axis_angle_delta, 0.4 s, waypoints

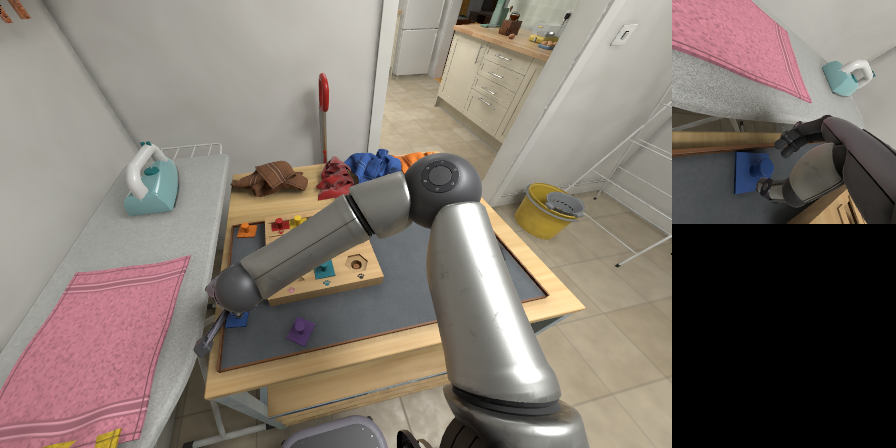R 395 148 908, 0 0 -100, 77 64 0, 36, tips 12 15 104, 20 64 105, 5 63 105, -8 34 55. Base. Head -12 47. Camera 129 -18 1401, 67 -15 -73, -21 -98 0

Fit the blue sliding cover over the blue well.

position: 0.2 -0.2 -0.1; rotation: 0.45 0.01 -0.89 0.2; gripper: 3.6; index: 0.0 -0.1 0.0; middle: 0.0 0.0 0.0; ring: 0.0 0.0 0.0
base: 0.0 -0.1 0.0
head: -0.5 -0.3
